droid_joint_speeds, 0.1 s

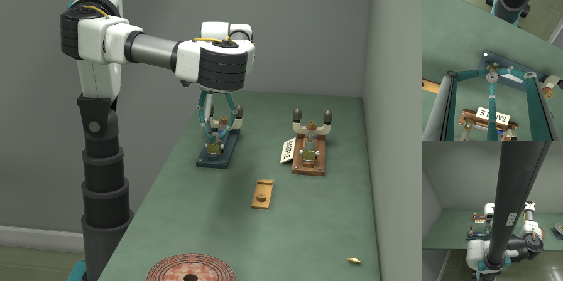R joints 88 31 -94 122 -96 86 -165, 333 -22 79, -1 0 -100, 24 97 0, 22, tips 0 -17 198, 14 8 199, -17 8 199. Torso joints 373. Base. Camera 449 -1691 795, -7 91 -40, 100 7 -1

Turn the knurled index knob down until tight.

[-0.08, -0.03, 0.08, -0.03, -0.03, 0.10, 2.02, 0.96, 0.000, 0.000, 0.000, 0.000, 0.000, 0.000, 0.000, 0.000, 0.000, 0.000, 0.000, 0.000, 0.00]
